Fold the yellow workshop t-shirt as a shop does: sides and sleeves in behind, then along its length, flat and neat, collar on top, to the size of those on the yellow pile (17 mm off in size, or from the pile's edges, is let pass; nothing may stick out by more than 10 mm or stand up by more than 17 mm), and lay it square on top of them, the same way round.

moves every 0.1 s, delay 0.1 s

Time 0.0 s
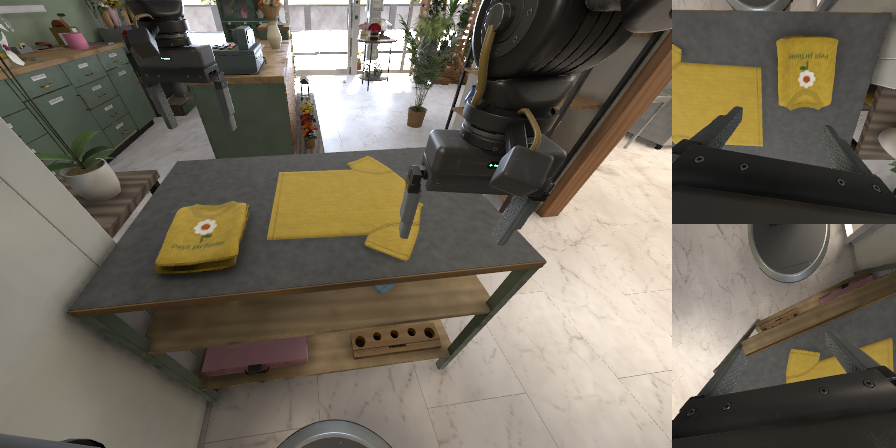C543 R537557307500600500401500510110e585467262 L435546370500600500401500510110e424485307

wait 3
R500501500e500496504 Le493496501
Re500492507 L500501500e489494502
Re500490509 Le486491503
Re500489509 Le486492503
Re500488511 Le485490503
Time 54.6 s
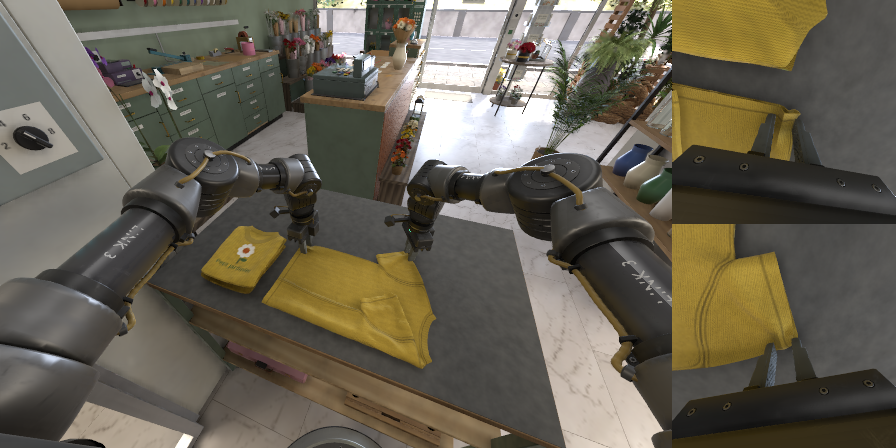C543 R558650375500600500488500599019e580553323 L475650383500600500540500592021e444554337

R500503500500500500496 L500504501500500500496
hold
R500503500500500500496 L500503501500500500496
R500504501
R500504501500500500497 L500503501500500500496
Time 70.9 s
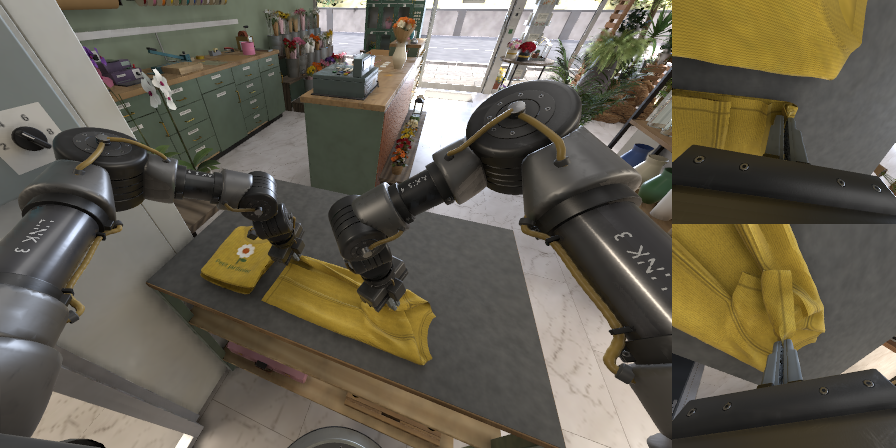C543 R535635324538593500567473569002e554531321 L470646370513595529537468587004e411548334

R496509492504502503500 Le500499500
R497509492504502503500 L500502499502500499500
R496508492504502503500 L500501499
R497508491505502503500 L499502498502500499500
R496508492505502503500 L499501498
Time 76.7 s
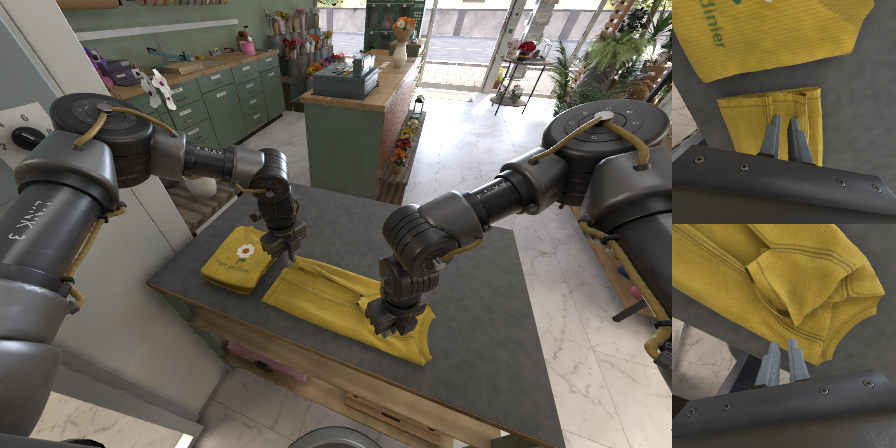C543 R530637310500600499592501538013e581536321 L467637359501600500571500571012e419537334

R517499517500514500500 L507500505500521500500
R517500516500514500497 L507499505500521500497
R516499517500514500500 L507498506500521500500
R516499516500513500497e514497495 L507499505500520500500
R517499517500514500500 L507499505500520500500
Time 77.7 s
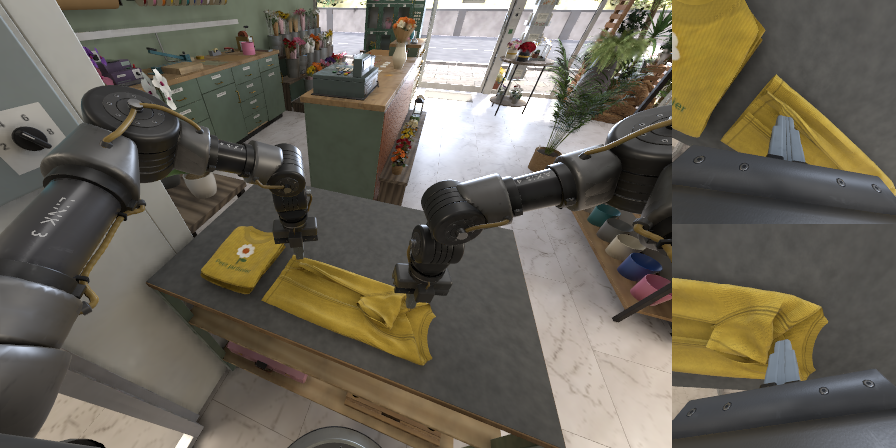C543 R546637326499600499600501492000e597535316 L474637364500600499600500507000e429536335

R516499516500514499500 L507498506500521500500
R517499516500514499500 L507499505500521500500e507500500
R516499516500514500500 L507499505500521500500e505504501
R515499516501513500500 L506500504500519500500
R510500510501508500500 L504500503500513500500
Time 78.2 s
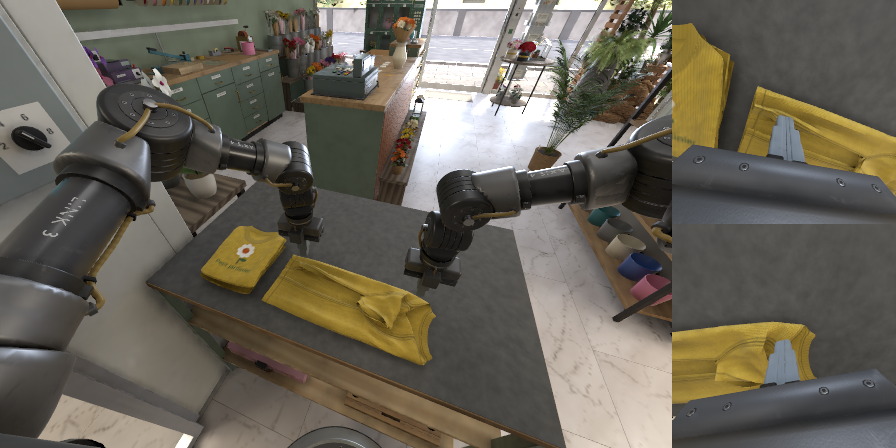C543 R554636334500600499595500468000e603536314 L477636366500600499596500472000e433535335

R505500504 L501500501
R500499500500501500500
R499499500
hold
hold
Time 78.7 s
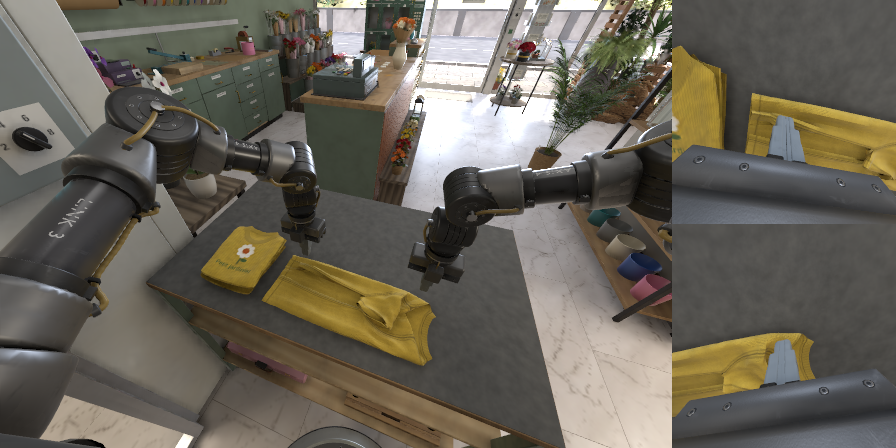C543 R556636337499600500592500461000e604536314 L478636367500600499592500461000e435536336

R499504496 L505503498500500500540
R497507493 L510507495500500500540
R496509491 L512509493500500500540
R497509492 L512509493500500500540
R497509492 L510508494500500500527
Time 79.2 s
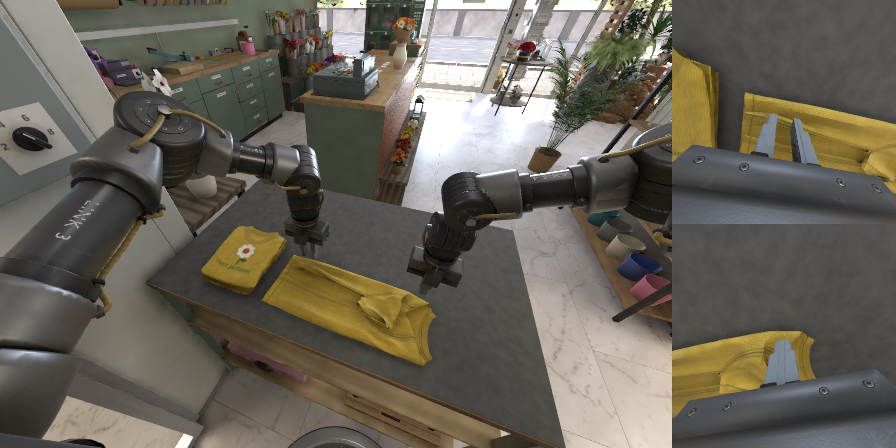C543 R556638335500600500592500461000e604538314 L481638366500600499592500461028e437538336

R497508493 L509508494
R498507494 L508507495
R498507495 L507507495
R499507496 L506507496
R499507497 L504507497
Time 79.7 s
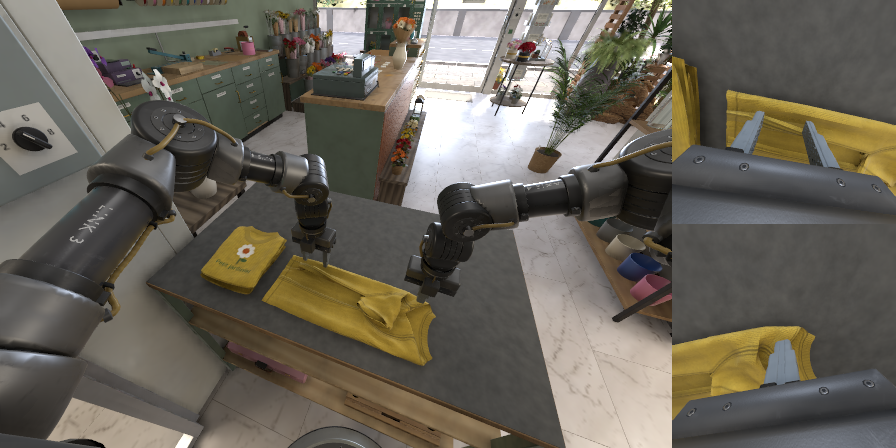C543 R554642332500600500592500461000e604541315 L485642363500600499592500461055e440540336

R500507499 L503507498
R500507500 L501506498
R500506500 L500506497
R500505500 L499506496
R500505500 L498506495
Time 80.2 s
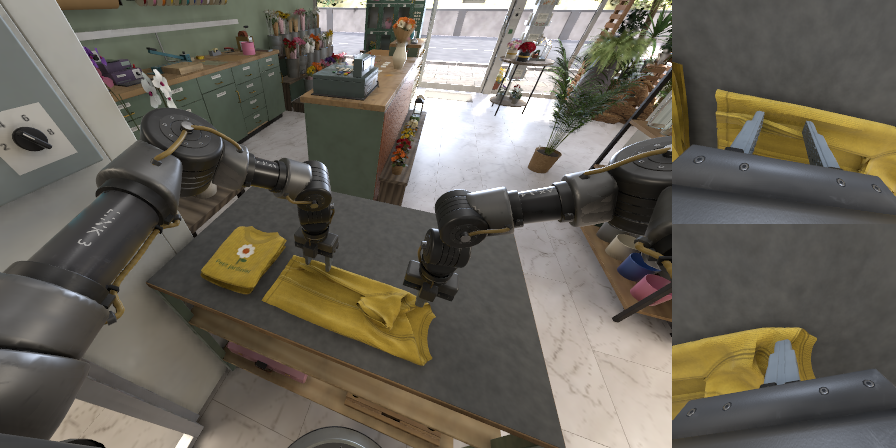C543 R554646331500600500592500461000e603544315 L487646362500600499592500461055e441543336

R500506500 L498505495
R500505500 L497504495
R500505500 L497504494
R500504500 L496505493
R500504500 L496504493
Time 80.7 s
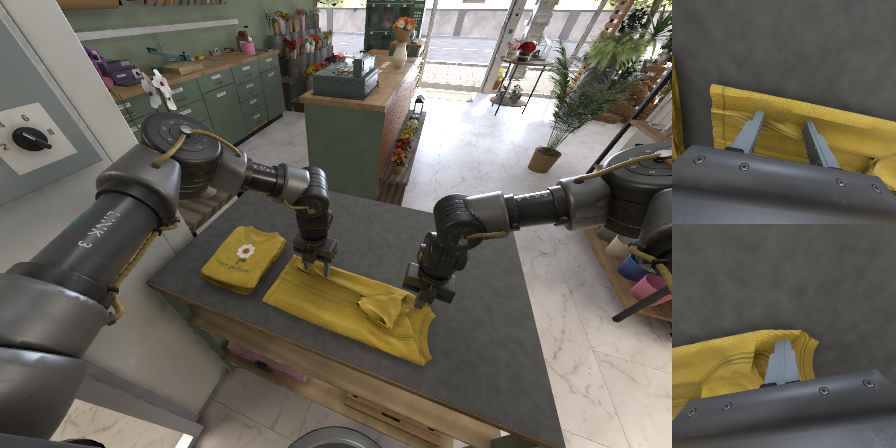C543 R554648331499600500592500461000e603546315 L485648359500600499592500461055e439544337

L497503495
hold
R500501500
hold
hold
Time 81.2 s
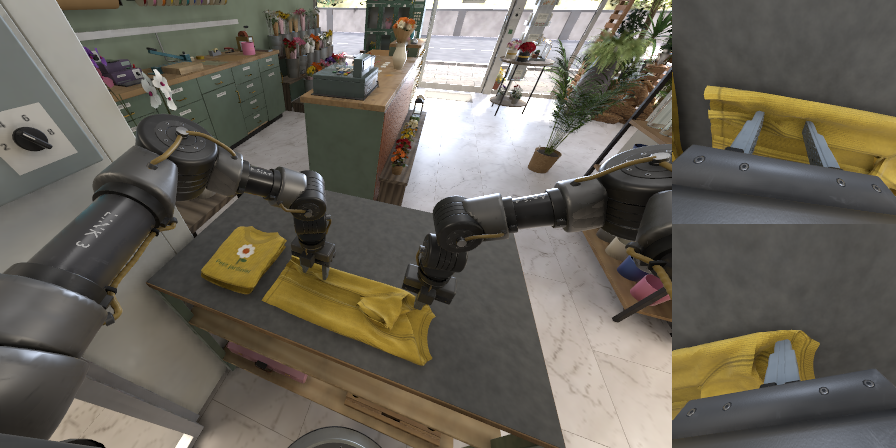C543 R554649331499600500592500461000e603546316 L484649357500600499592500461054e438545337

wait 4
L500501500
R500501500
R500501501
R501501502
R501501503
R502501504 L500502500
R502501505
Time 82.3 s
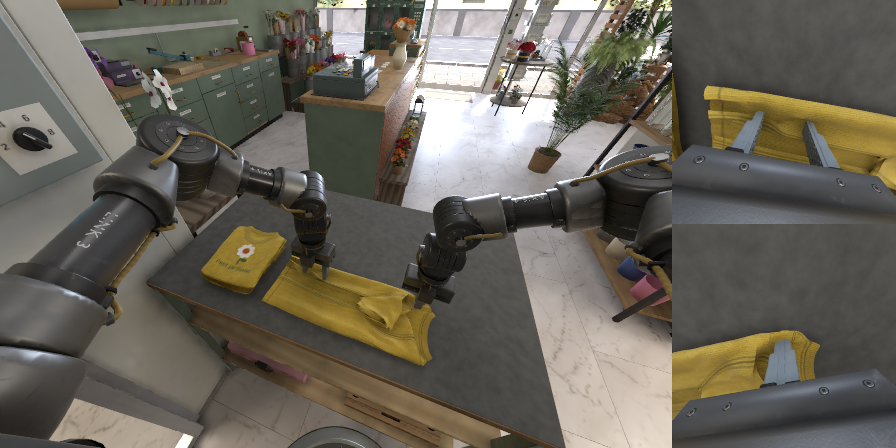C543 R554650332499600500592500461000e603547316 L484649358500600499592500461054e438545337

R502501505 L500501500
R502501505
R502501505
R502501505
R503501505 L500502500
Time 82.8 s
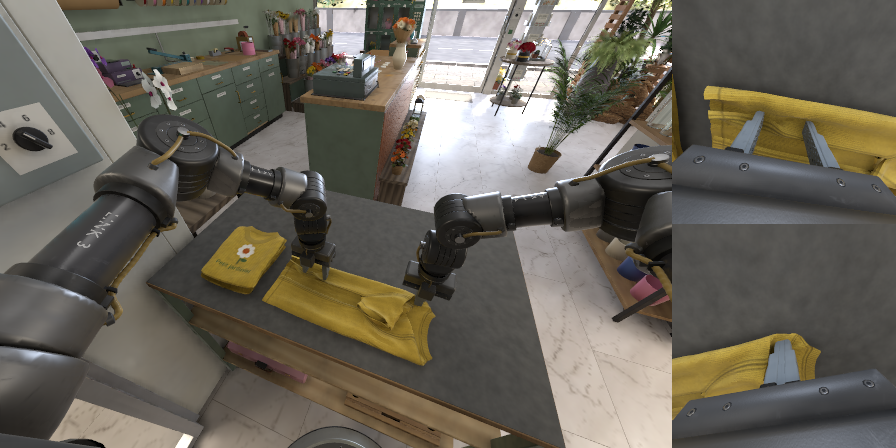C543 R555650334499600500592500461000e603547316 L485649358500600499592500461054e438545337

R503501505
R502501505
L500501500
R501501502
hold
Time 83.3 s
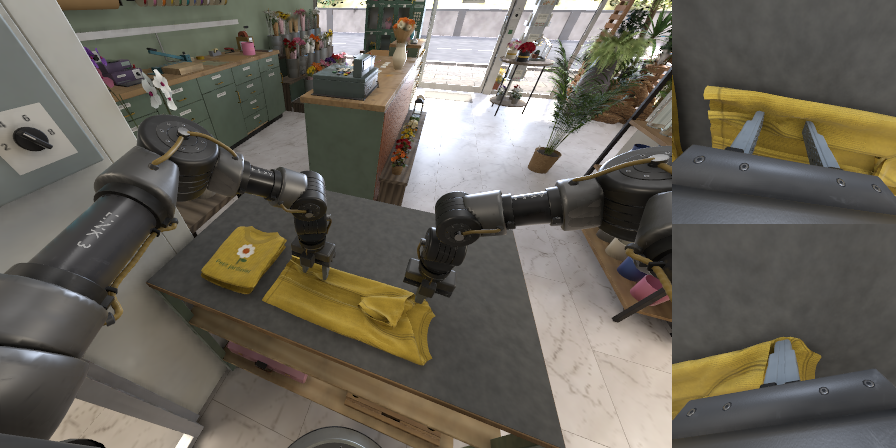C543 R556650336499600500592500461000e603547316 L485649358500600499592500461054e438545337

hold
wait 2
R500496500 L500497499
R500489500 L499491499500500499500
R500482500 L499485499
R499479499 L499482499
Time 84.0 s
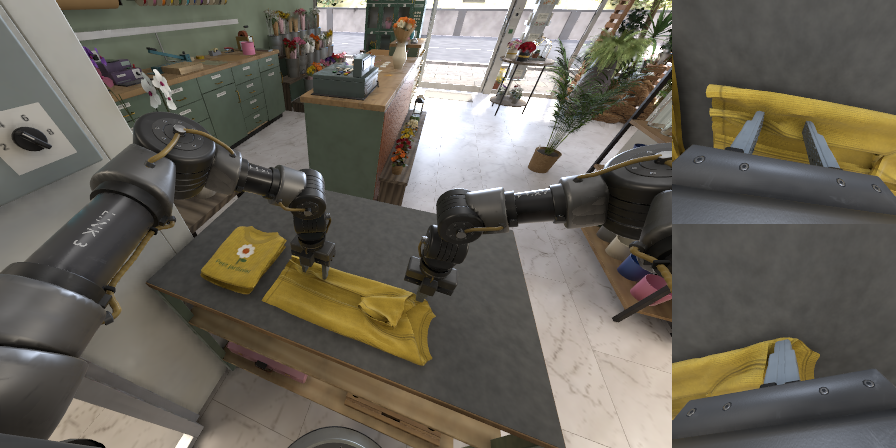C543 R556647336499600500592500461000e604546315 L484647357500600499592500461055e438544336

R499480499 L500483499
R499484499500499499500 L501487499501500500500
R500490500 L501492500
L500497500
hold
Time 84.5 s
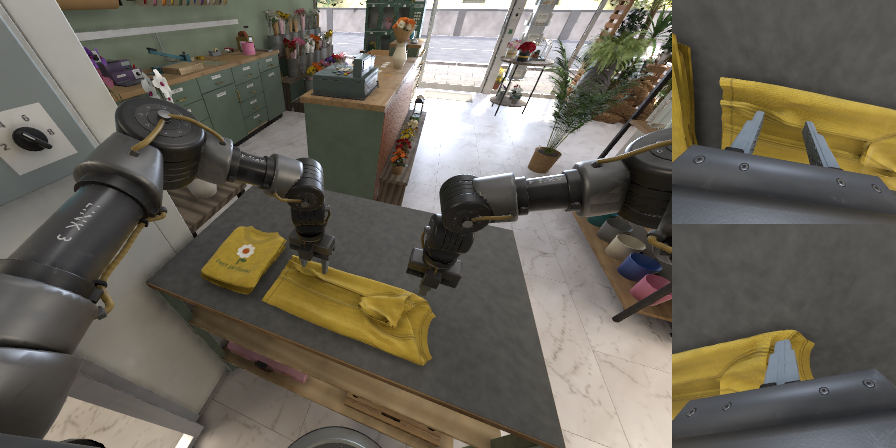C543 R556640336500600500592500462000e604540314 L484641357500600500592500461055e436539336

hold
hold
R487500505500500500535 L496499497501500500496
R474501510 L492498494502500499500
R466502512 L488497492503500498500
R467503510 L487497492503499498496
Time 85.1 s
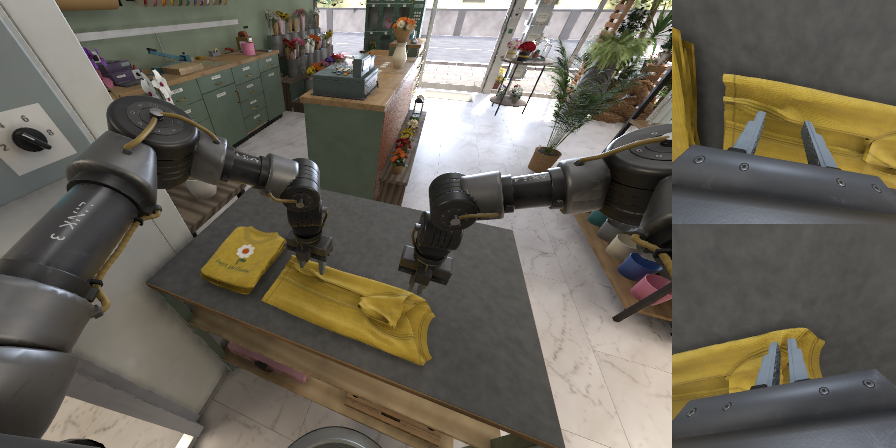C543 R550640339500600500592500462019e599540316 L482641356501600502592500461051e433538336

R472504507 L488497492503500499500
R477505504e478503507 L490497491503500499496
R483506500e482502505 L490497492503500499500
R486506497 L489497492502500499497
R489508494 L488498492502500499500
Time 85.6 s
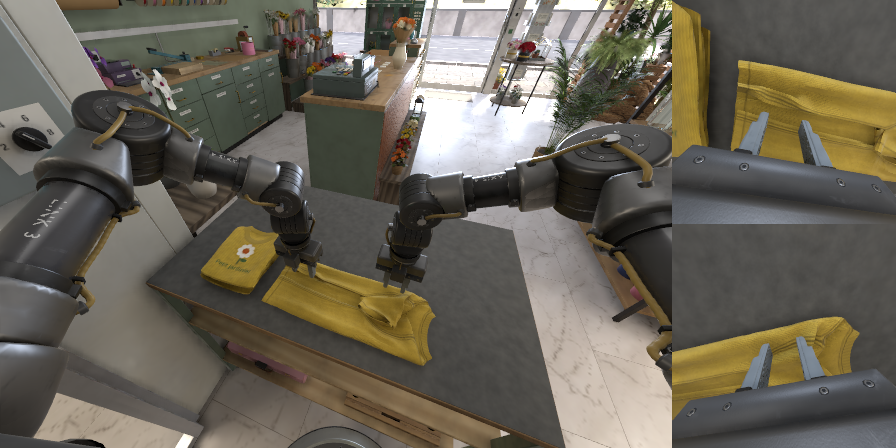C543 R538643341501600500592499462035e587542321 L477639352503600507592500461040e425537335

R491510492 L489498491503500499500
R493511490 L489497492503500499500
R494509490 L489497492503500499500
R493506489 L488497492503500499500
R493502488 L489498492503500498500
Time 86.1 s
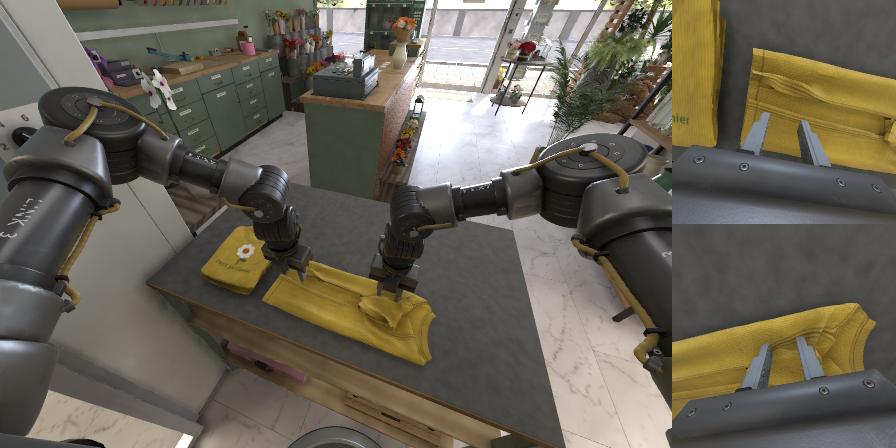C543 R534647337500600500592500462035e584546322 L471638348505599512592500461040e418535334

R492500486 L489497492503500498500
R493500486 L489497492503500499500
R493500485 L489497492503500499500
R493500484 L489497492502500499500
R492500483 L489497492502500499500e487494495
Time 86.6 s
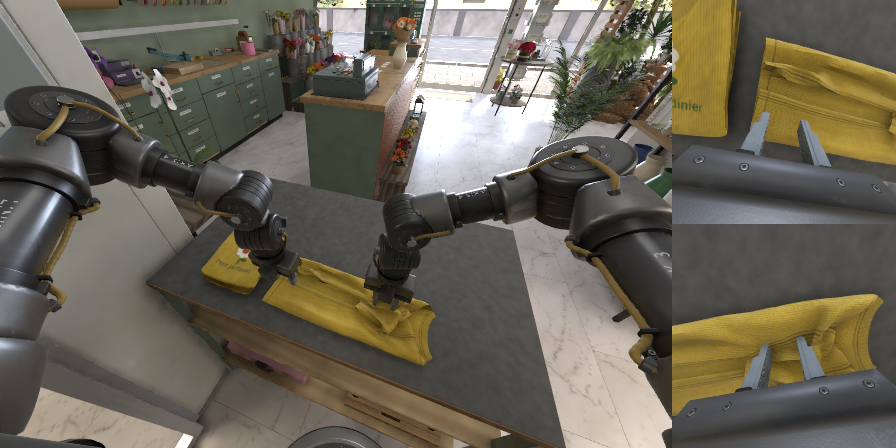C543 R531647330500600500592500462035e583547322 L466637344508598517592499461040e410534332

R492500483 L489497492503500499500
R493500482 L489497492503500499500
R493500482 L489498491503500499500
R493501483 L489498492503500499500
R493501483 L489498492503500499500
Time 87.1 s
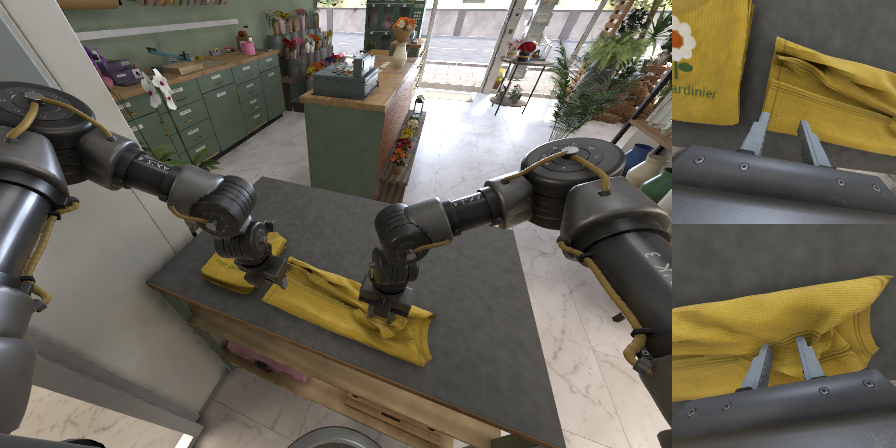C543 R527647322500600500592500462035e580547323 L460635340510597522592500461040e404533330

R494500484 L493498495
R494500484
R495500486
R495500486
R496500488e494499501
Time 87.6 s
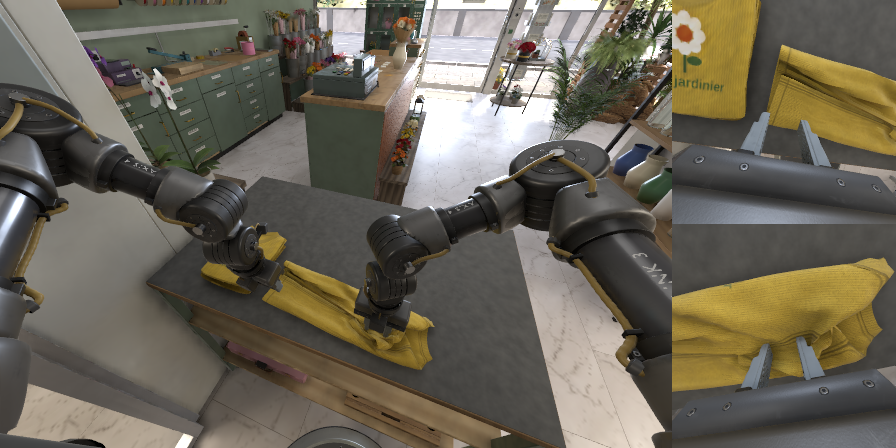C543 R524647314500600500592500462035e576549323 L458635339510597524592500461040e401533328

R496500489e494497501
R497500491
R497500493
R498498494
R498494495
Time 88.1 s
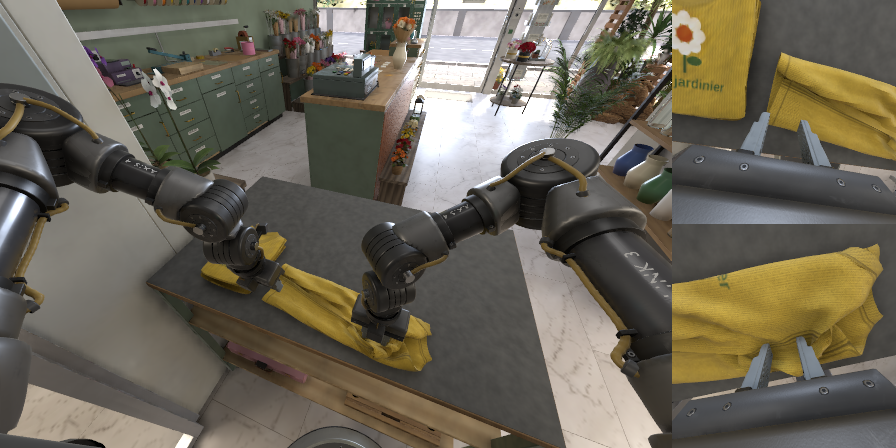C543 R522647310500600500592500462035e573548324 L458635339510597524592500461040e401533328

R499489496
R499485496
R499482498
R499482499
R499488499
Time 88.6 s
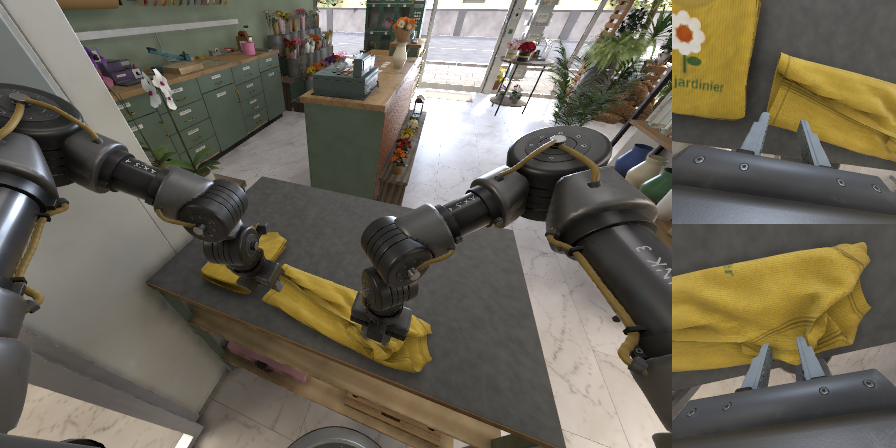C543 R522641308500600500592500462035e573544323 L458635339510597524592500461040e401533328

hold
hold
hold
hold
R501500499500493500509 L501500503499493499496
R501499498500486500500 L502500506498486499500
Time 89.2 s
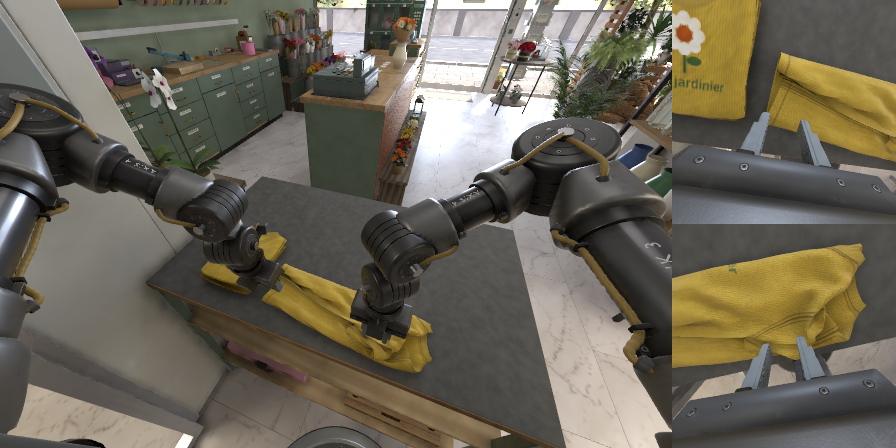C543 R522639308500600500593500462035e573541323 L458635339510597524592500462040e401533328

R502498497500481500500 L503500507497481499500
R502498497500481500500 L503500507497481499500
R502499497500481500500 L503500507496480498500
R501499498500481500500 L503500508497481498500
R501498498500481500500 L503500508497481499500
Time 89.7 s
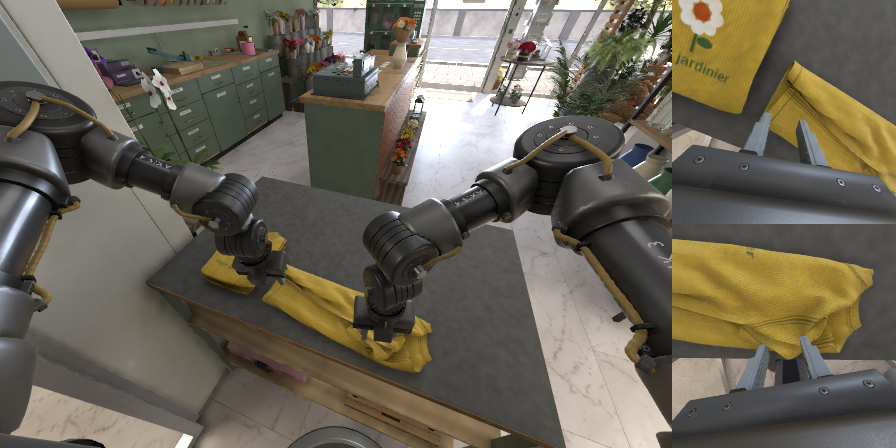C543 R522638307500600500600500492044e573541323 L459635342506598521600496492036e404533330

R501498498500481500500e500494499 L503501507497481499500e511496503
R502498497500481500500 L503500507496481499500e511499503
R501498497500481500500 L503500507497481499500e507501503
R501498497500480500500 L503500508497481499500e506503503
R501499497500481500500 L503501507497481498500e506501502
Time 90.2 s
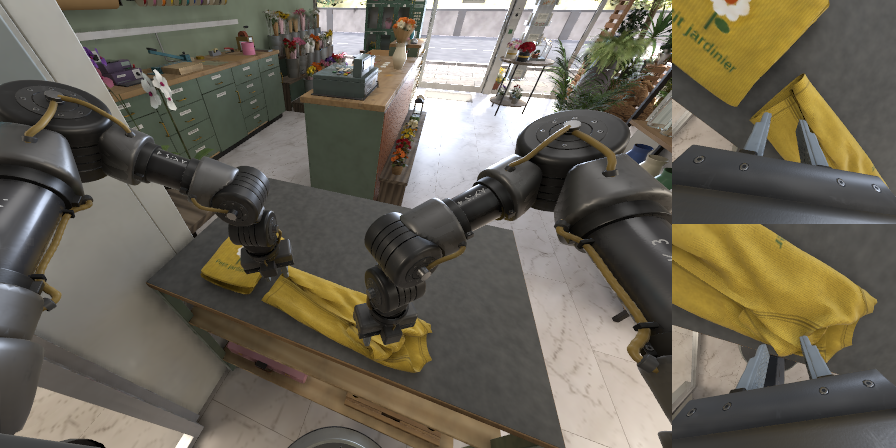C543 R523638306500600500597500525044e573539323 L461635346501599517597494525036e409533331

R501499497500481500500 L503500507497481498500
R501498497500481500500 L503499507497481499500
R501498498500481500500 L503500507497481499500
R502498498500481500500 L503500508497481499500
R502499498500481500500 L502501508497481498500
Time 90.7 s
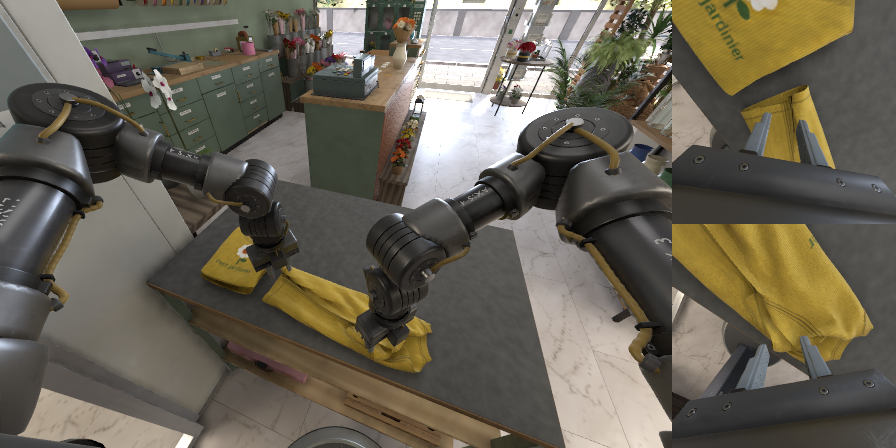C543 R523637304500600500584500555044e573538323 L462635349499599512584494555036e412534332

R501498497500481500500 L503500507496481498500
R501498497500481500500 L503500507496481499500
R501498497500481500500 L503500507497481499500
R502499498500481500500 L503500507497482499500
R501499498500481500500 L503500507497481499500
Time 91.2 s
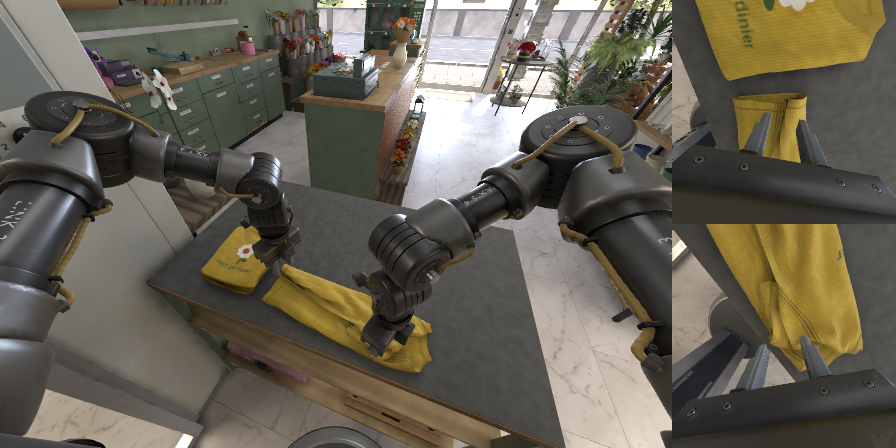C543 R524636303500600500562500579044e573537322 L464636353499600505562496579036e414536333

R501498497500481500500 L503500507497481499500
R501498497500482500500 L502501507497482498500e504502501
R501499498500488500500 L501500505498488499500e501499500
hold
hold
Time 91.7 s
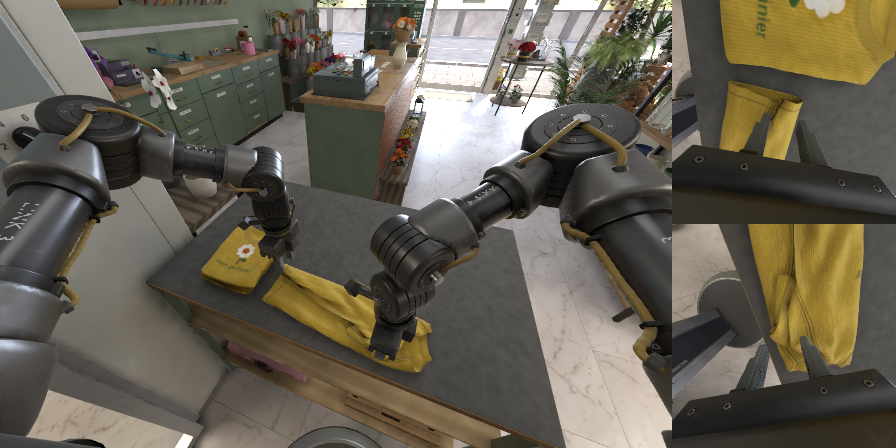C543 R525635302500600500539500592044e574537322 L465635356500600500539500592036e415537334

hold
R497501499500500500496
R494503497
R492505496
R492506497500500500496e488503501
R494507498
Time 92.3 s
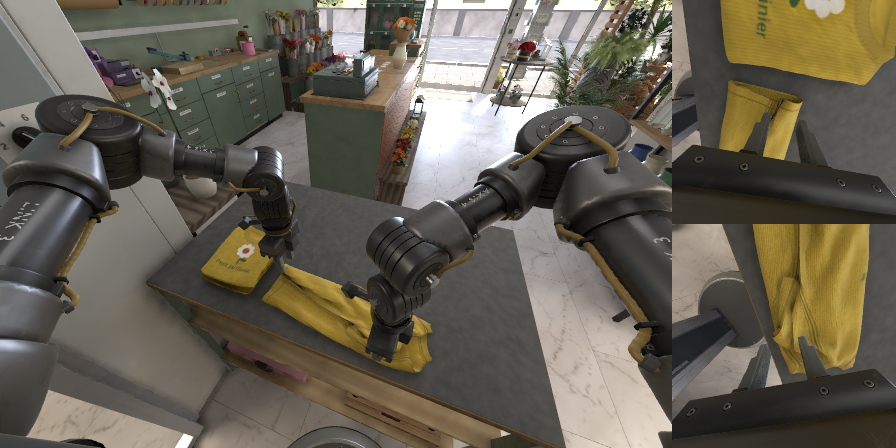C543 R523636301500600500538500592040e571538323 L465635356500600501539500592036e415537334

R496507498500500500497
R498507498
R500508499 L501500500
R501509500
R500509501
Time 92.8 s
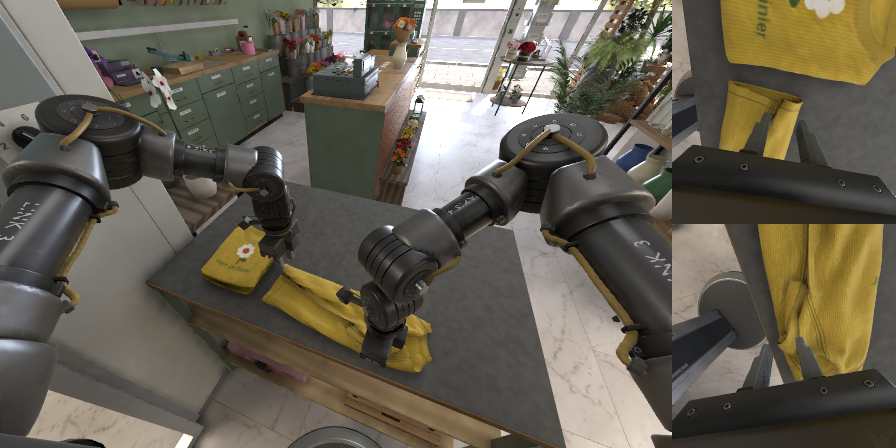C543 R521640300500600500538500592033e568540323 L465635356500600501539500592036e416537334

R500510500
R500510500
R500507499
hold
hold
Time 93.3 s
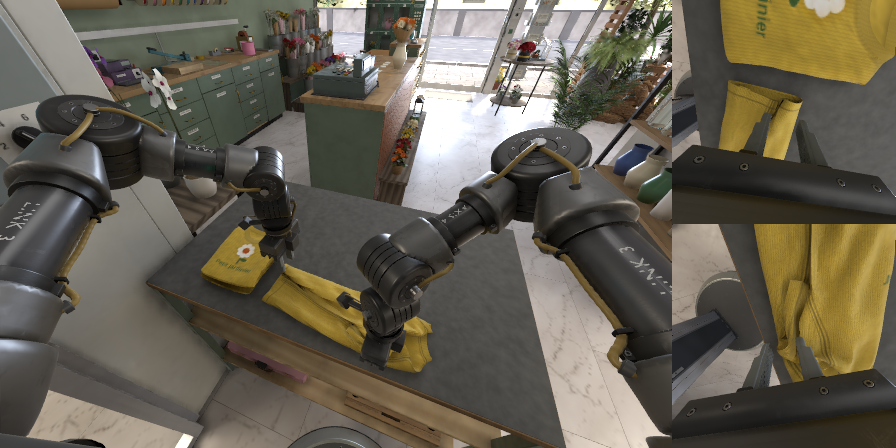C543 R521644301500600500538500592033e568545324 L465635356500600501539500592036e416537334

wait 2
R501501500500500500497
R501503501
R502504500
R501504500500500500497
R501502500
